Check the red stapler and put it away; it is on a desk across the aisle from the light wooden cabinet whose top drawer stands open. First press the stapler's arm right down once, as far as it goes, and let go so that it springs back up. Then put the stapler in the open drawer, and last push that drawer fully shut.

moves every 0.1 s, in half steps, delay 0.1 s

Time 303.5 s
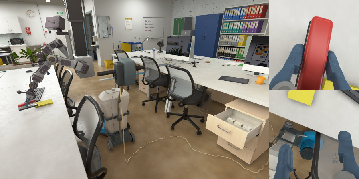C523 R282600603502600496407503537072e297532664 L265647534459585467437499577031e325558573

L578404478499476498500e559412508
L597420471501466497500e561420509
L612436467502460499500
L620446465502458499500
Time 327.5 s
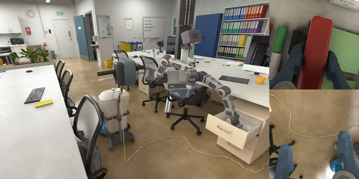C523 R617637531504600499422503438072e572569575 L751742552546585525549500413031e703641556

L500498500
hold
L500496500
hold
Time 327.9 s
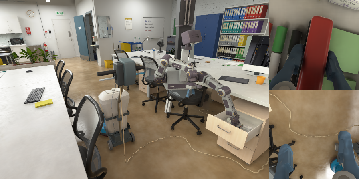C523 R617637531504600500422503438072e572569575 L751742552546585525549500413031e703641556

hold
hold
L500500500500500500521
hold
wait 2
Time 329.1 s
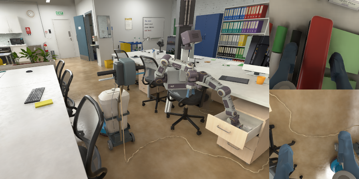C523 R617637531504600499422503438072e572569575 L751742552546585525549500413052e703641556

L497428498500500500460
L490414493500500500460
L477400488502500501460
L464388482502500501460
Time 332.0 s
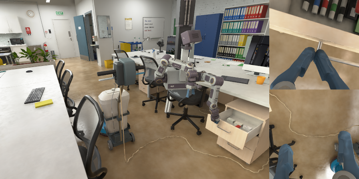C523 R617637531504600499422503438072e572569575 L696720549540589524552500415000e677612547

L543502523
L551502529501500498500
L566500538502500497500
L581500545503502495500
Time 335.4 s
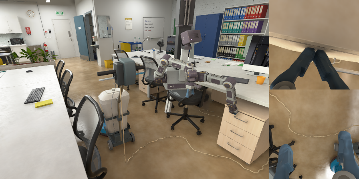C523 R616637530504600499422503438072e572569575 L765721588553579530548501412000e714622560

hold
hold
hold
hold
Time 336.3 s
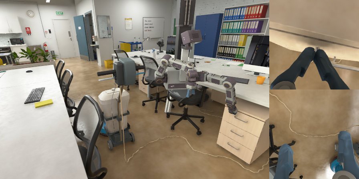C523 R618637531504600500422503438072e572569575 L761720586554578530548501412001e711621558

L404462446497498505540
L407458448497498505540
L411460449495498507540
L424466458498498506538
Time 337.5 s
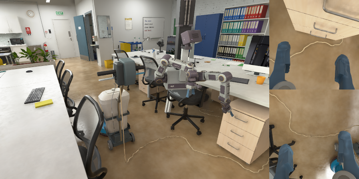C523 R617637531504600499422503438072e572569575 L735710571549583528549500413071e696605552

hold
hold
hold
hold
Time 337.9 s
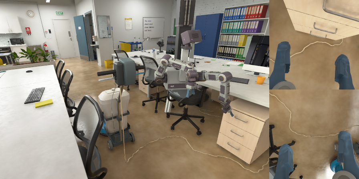C523 R617637531504600499422503438072e572569575 L735710571549583528549500413071e696605552

hold
hold
hold
hold
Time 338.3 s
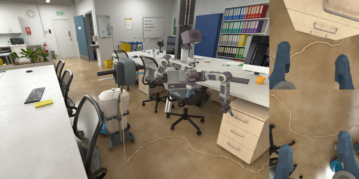C523 R617637531504600499422503438072e572569575 L735710571549583528549500413071e696605552

done
